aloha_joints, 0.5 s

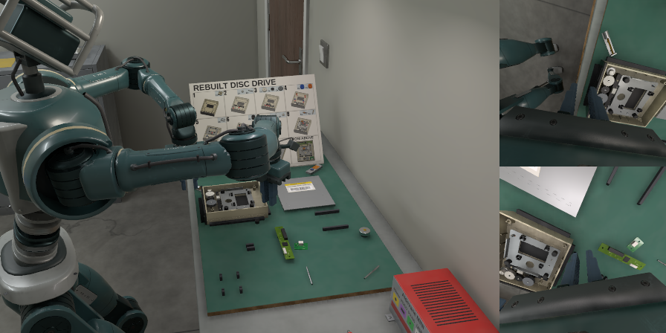R joints 96 29 -108 86 -84 74 36, 516 -133 89, 3 1 -100, 33 -94 0, 14. L joints 91 26 -99 115 -94 82 -21, 365 51 91, 1 0 -100, 94 -34 1, 22. Torso joints 408. Base. Camera -37 -1064 762, 42 78 -47, 87 -49 -3
[1.582, 0.452, -1.733, 1.999, -1.633, 1.425, -0.368, 0.20, 1.684, 0.512, -1.885, 1.509, -1.469, 1.294, 0.634, 0.13, 0.408, 0.000, 0.000, 0.000]

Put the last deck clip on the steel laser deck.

[1.549, 0.130, -1.700, 1.533, -1.594, 1.438, -0.512, 0.20, 1.681, 0.727, -1.908, 1.402, -1.471, 1.247, 0.340, 0.13, 0.408, 0.000, 0.000, 0.000]
